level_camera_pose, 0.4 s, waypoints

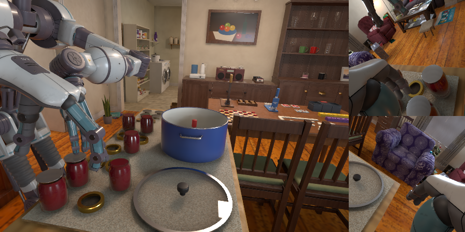R -191 178 317, 0 100 0, 99 0 -15, 119, tips 21 -14 152, 34 130 154, 9 130 155. L -290 291 580, 0 100 0, -60 0 80, 61, tips 21 -17 153, 33 -98 155, 9 -99 154. Base. Camera 442, 1 32 95, 100 -4 0
R452545329500600500599500485119t500500500i500500500m500500500 L428573395500600500440500580061t500500500i500500500m500500500 B500500500

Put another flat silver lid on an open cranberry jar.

R452544329500600500599500485119m499500500 L434569435499600501444499583061t500501500
